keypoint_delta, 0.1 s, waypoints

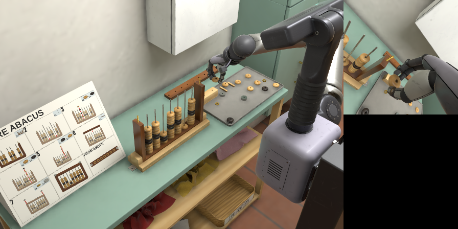R 156 854 1155, 1 100 1, -62 0 78, 22, tips 12 22 104, 20 57 105, 6 57 105, -9 35 50. Base. Camera 1086, 0 66 75, 100 0 0

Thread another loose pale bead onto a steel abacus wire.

R448489472490501510509501487t501504499i500498499m500499500r500500500 B500500500
